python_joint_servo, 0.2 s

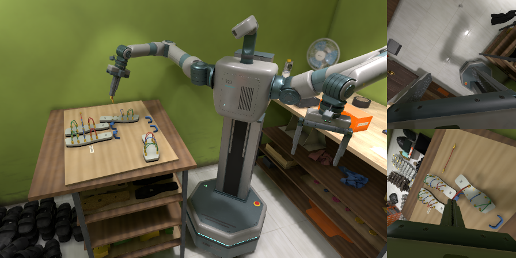R joints 83 130 -78 117 89 -73 99, 225 -746 225, 33 -21 -92, -87 31 -38, 2. L joints -21 128 28 117 122 -76 39, 472 380 319, 0 0 -100, 0 -100 0, 128. Torso joints 683. Base. Camera 1315 276 833, -79 -34 -51, -42 91 4
right.servo_j([1.451, 2.277, -1.357, 2.042, 1.559, -1.269, 1.724])
right.gripper.move(0.002)
left.servo_j([-0.374, 2.228, 0.484, 2.043, 2.132, -1.327, 0.685])
left.gripper.move(0.128)
torso.move(0.683)
base.move(0.000, 0.000, 0.000)

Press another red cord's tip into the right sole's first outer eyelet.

right.servo_j([1.462, 2.299, -1.373, 1.971, 1.559, -1.256, 1.638])
right.gripper.move(0.000)
left.servo_j([-0.374, 2.229, 0.485, 2.042, 2.133, -1.327, 0.685])
